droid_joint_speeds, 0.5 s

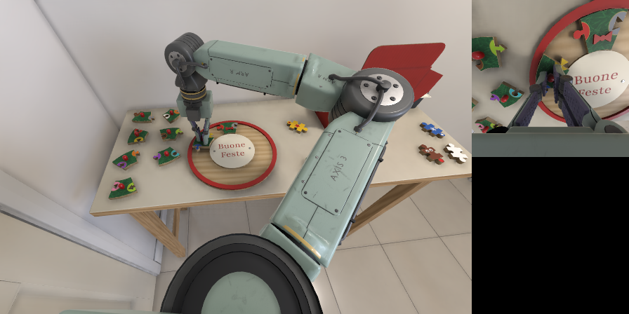R joints 40 106 -83 112 -73 91 73, 652 136 40, 0 0 -100, 0 -100 0, 10. Torso joints 569. Camera 231 5 472, 62 4 -78, 6 -100 0

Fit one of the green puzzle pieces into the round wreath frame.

[0.00, -0.01, -0.02, 0.00, -0.02, -0.01, 0.00, 0.93, 0.000]
